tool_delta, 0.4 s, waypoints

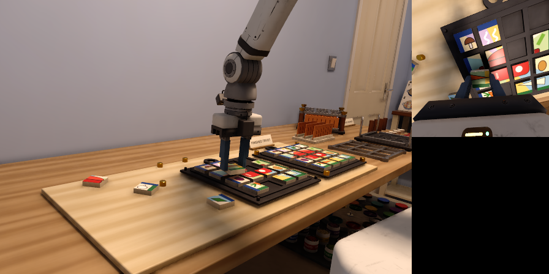R 79 226 747, -1 100 1, 87 1 50, 41. Base. Camera 292, 1 21 98, 100 -6 0

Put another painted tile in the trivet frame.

R441562504499499475491
